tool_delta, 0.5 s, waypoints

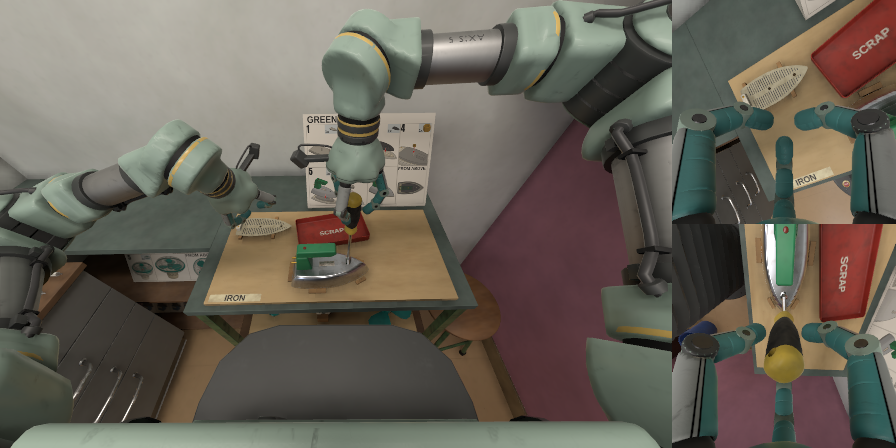R 33 308 317, 1 100 0, 44 0 90, 41, tips 0 -29 146, 25 14 146, -24 14 146. L -197 368 386, 2 86 51, 100 -3 1, 23, tips 0 20 133, 17 -10 133, -17 -10 132. Base. Camera 559, 0 75 67, 100 0 0

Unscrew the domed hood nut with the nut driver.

R500500500500500637501t500500500i500500500m499501500 L500500500500500500501t500500500i500500500m500500500 B500500500
